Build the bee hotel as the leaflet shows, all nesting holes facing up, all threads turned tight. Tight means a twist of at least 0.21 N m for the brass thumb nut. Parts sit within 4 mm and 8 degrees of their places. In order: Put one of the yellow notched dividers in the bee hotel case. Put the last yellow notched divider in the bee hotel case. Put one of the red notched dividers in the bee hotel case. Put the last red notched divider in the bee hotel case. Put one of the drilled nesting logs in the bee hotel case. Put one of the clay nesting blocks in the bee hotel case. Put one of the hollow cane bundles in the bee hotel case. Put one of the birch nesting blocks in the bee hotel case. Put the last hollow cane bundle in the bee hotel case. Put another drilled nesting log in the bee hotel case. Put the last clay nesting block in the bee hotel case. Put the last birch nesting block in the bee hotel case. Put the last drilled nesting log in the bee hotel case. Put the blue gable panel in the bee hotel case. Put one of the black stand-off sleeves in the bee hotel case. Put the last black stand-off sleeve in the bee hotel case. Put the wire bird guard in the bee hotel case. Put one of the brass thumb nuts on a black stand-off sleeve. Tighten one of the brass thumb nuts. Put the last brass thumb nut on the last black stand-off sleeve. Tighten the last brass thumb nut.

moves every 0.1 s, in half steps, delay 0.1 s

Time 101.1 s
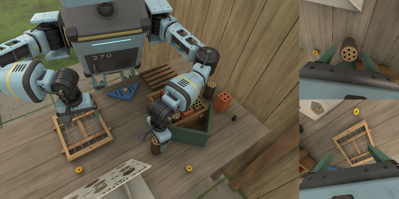C551 R438666354500600500404500471110e361612364 L513692348499600500451499587080e561631408

hold
hold
hold
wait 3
L502478501500498500500
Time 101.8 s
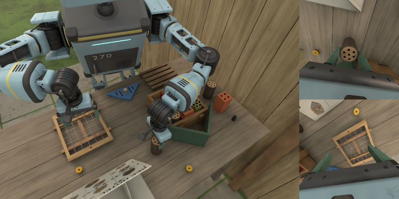C551 R438666354500600500404500471110e361612364 L513692348499600500451499587053e561631408

L504452500500494500500
L514430497500488500500
L523418493501482498500
L532416490498478499500e507452507
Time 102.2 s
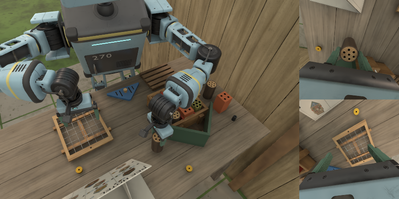C551 R438666354500600500404500471110e361612364 L514683348499600500447499585053e562627408

L537418490498480499500
L538420488500480500500
L537426490501480498500
L531440491499484497500
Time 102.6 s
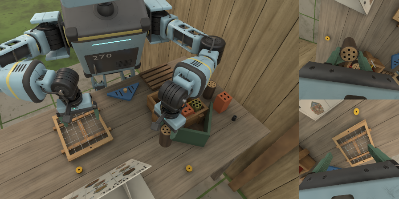C551 R438666354500600500404500471110e361612364 L522665345499600500435499576053e563617410

L520456494498490499500
L511478498500494500500
hold
L500500500
